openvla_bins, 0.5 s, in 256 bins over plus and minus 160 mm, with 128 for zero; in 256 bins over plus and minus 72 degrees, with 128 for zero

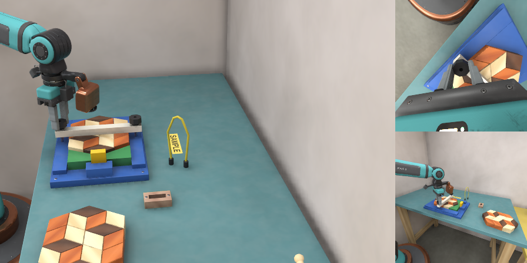R -390 -25 1553, 0 90 44, 40 -40 82, 33. Base. Camera 757, 0 -90 -44

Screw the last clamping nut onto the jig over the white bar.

128 128 128 128 223 174 52 128 128 128
